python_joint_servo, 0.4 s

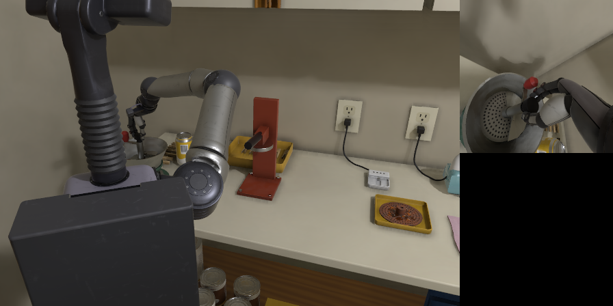R joints 129 29 46 82 -61 -39 12, 610 -73 182, 0 0 -100, 89 46 0, 29, tips 12 18 105, 20 59 106, 6 60 106, -9 34 55. Torso joints 746. Base. Camera -572 -48 671, 86 -25 -44, -28 -96 -2
arm.servo_j([2.250, 0.505, 0.807, 1.439, -1.057, -0.687, 0.218])
arm.gripper.move(0.029)
arm.move_thumb(0.012, 0.018, 0.105)
arm.move_index(0.020, 0.059, 0.106)
arm.move_middle(0.006, 0.060, 0.106)
arm.move_ring(-0.009, 0.034, 0.055)
torso.move(0.746)
base.move(0.000, 0.000, 0.000)

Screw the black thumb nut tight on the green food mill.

arm.servo_j([2.381, 0.348, 0.612, 1.498, -1.134, -0.635, 0.706])
arm.gripper.move(0.009)
arm.move_thumb(0.014, 0.042, 0.098)
arm.move_index(0.019, 0.046, 0.102)
arm.move_middle(0.005, 0.048, 0.102)
arm.move_ring(-0.009, 0.034, 0.052)
